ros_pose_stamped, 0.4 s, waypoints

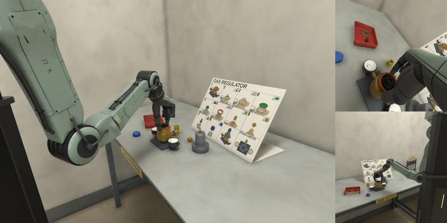R 319 462 898, 1 2 -100, 45 89 2, 34, tips 20 19 149, 20 92 150, 8 53 77, -13 51 69. Base. Camera 365 -385 1235, -3 95 -31, 100 1 -6
pose: {position: {x: 0.3192, y: 0.4616, z: 0.8979}, orientation: {x: 0.234, y: 0.972, z: 0.010, w: 0.001}}
gripper: {position: 0.0339}
thumb: {thumb_x: 0.0195, thumb_y: 0.0195, thumb_z: 0.1491}
index: {index_x: 0.0197, index_y: 0.0916, index_z: 0.1495}
middle: {middle_x: 0.0082, middle_y: 0.0535, middle_z: 0.0767}
ring: {ring_x: -0.0133, ring_y: 0.0514, ring_z: 0.0686}
base: {forward: 0.0000, left: 0.0000, turn_left: 0.000}

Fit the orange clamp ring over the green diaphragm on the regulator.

pose: {position: {x: 0.3191, y: 0.4616, z: 0.8980}, orientation: {x: 0.234, y: 0.972, z: 0.010, w: 0.001}}
gripper: {position: 0.0336}
thumb: {thumb_x: 0.0196, thumb_y: 0.0185, thumb_z: 0.1490}
index: {index_x: 0.0206, index_y: 0.0918, index_z: 0.1496}
middle: {middle_x: 0.0082, middle_y: 0.0535, middle_z: 0.0766}
ring: {ring_x: -0.0133, ring_y: 0.0515, ring_z: 0.0686}
base: {forward: 0.0001, left: 0.0000, turn_left: 0.000}
